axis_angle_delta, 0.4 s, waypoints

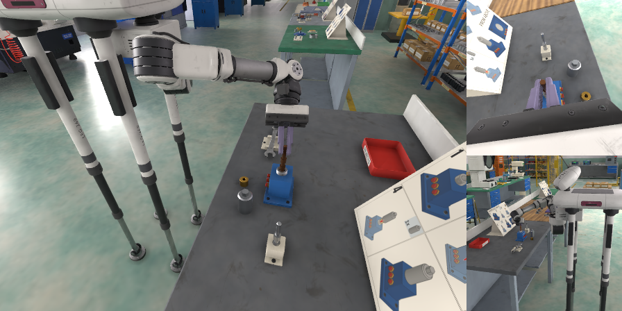R 650 -259 152, 7 -76 -64, -100 -9 0, 9. Base. Camera 636 -769 520, -19 77 -61, 97 22 -3

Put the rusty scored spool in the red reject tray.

position: 0.9 0.5 5.7; rotation: 0.84 0.02 -0.54 2.8; gripper: 0.0
base: 0.0 0.0 0.0
